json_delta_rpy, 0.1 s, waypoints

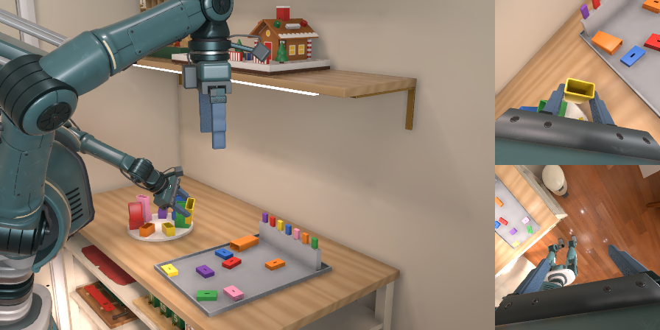R 388 -283 540, 0 0 -100, 0 -100 0, 110. L 427 456 127, 68 20 -71, -33 -78 -53, 45. Base. Camera 245 -1128 737, 23 93 -28, 97 -24 -1

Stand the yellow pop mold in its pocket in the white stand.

{"right": {"position": {"x": -0.1, "y": -0.1, "z": -0.9}}, "left": {"position": {"x": -58.0, "y": 53.8, "z": 1.6}, "rotation": {"roll": -29.9, "pitch": -0.8, "yaw": 29.4}, "grip": 0.38}, "base": {"forward": -0.1, "left": 0.0, "turn_left": 0.0}}
